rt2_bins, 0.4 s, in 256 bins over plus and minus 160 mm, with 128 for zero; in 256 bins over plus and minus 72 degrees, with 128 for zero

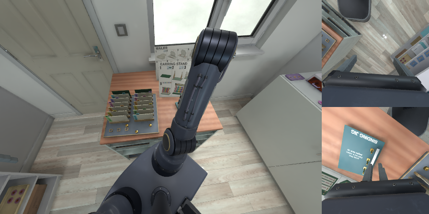R 206 -479 108, 4 1 -100, 8 100 1, 16. L 471 358 301, 0 0 -100, 0 100 0, 110. Base. Head -46 56. Camera 21 -51 756, 39 -40 -83, -72 -69 0

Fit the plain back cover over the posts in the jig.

0 180 140 149 127 119 155 217 128 128 128 128 128 128 0 128 128 128 128 128
